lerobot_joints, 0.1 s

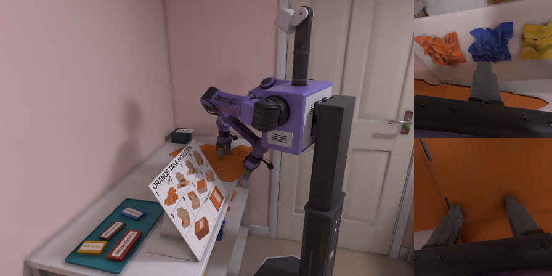R joints 94 18 54 84 -63 -66 76, 510 -82 15, 0 0 -100, -6 100 0, 68. L joints 99 -5 41 125 -111 -75 172, 282 33 -15, 38 2 -92, -6 100 0, 0. Torso joints 837. Base. Camera -402 1103 671, 62 -70 -34, -76 -65 -4
{"right_j1.pos": 93.7, "right_j2.pos": 18.4, "right_j3.pos": 54.5, "right_j4.pos": 83.6, "right_j5.pos": -63.4, "right_j6.pos": -66.2, "right_j7.pos": 75.8, "right_grip.pos": 72, "left_j1.pos": 98.7, "left_j2.pos": -5.3, "left_j3.pos": 40.5, "left_j4.pos": 125.5, "left_j5.pos": -110.9, "left_j6.pos": -75.0, "left_j7.pos": 171.6, "left_grip.pos": 0, "t1.pos": 836.7, "forward.pos": 0.0, "left.pos": 0.0, "turn_left.pos": 0.0}

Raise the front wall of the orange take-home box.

{"right_j1.pos": 92.1, "right_j2.pos": 17.9, "right_j3.pos": 54.4, "right_j4.pos": 82.0, "right_j5.pos": -63.6, "right_j6.pos": -65.6, "right_j7.pos": 74.8, "right_grip.pos": 72, "left_j1.pos": 100.1, "left_j2.pos": -4.0, "left_j3.pos": 41.1, "left_j4.pos": 125.5, "left_j5.pos": -110.3, "left_j6.pos": -73.6, "left_j7.pos": 169.3, "left_grip.pos": 0, "t1.pos": 835.7, "forward.pos": 0.0, "left.pos": 0.0, "turn_left.pos": 0.0}
